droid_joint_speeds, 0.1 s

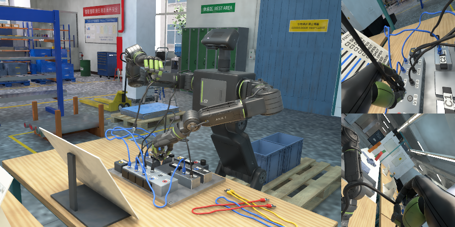R joints 94 21 -64 76 114 -49 -38, 553 79 460, 27 55 -79, 3 82 58, 0, tips 17 34 107, 19 49 108, 6 45 63, -10 43 56, -22 42 51. L joints 94 41 -109 91 117 -34 -18, 524 88 145, -11 -19 -98, -58 81 -10, 0, tips 16 -39 123, 24 -59 125, 6 -48 122, -10 -43 56, -22 -41 51. Torso joints 454. Base. Camera 1345 978 612, -68 -70 -23, -72 69 3

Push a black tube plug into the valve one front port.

[-0.21, 0.10, -0.03, 0.21, -0.09, 0.14, -0.02, 1.00, 0.000, 0.000, 0.000, 0.000, 0.000, 0.000, 0.000, 0.000, 0.000, 0.000, 0.000, 0.000, 0.000, 0.000, 0.000, -0.23, -0.05, 0.01, -0.10, -0.05, 0.13, -0.12, 1.00, 0.000, 0.000, 0.000, 0.000, 0.000, 0.000, 0.000, 0.000, 0.000, 0.000, 0.000, 0.000, 0.000, 0.000, 0.000, -0.001, 0.000, 0.000, 0.00]
